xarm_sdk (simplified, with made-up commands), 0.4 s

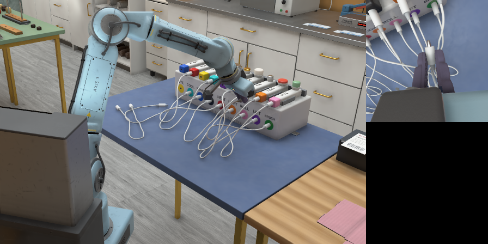R 473 -376 165, 38 -37 -85, -69 -72 0, 12. Camera -834 -489 706, 88 20 -44, 24 -97 2
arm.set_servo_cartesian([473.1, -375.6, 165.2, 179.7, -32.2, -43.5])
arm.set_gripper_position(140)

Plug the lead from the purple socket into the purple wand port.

arm.set_servo_cartesian([550.3, -305.9, 169.1, 180.0, -31.9, -33.4])
arm.set_gripper_position(0)
